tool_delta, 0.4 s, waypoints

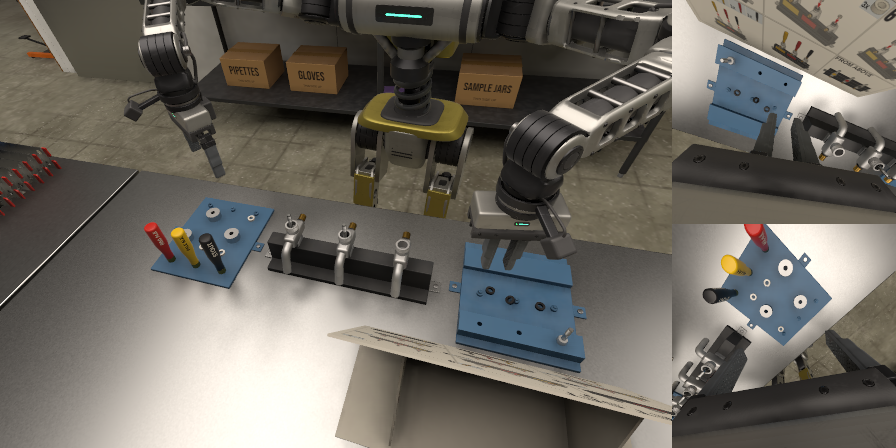R -301 442 617, 0 100 0, -62 0 79, 110. L 211 466 342, -1 100 0, -99 -1 12, 22. Base. Camera 1498, -6 73 68, 100 8 0

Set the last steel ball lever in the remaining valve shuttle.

R500500500500500500500 L544381558500500500500 B500500500
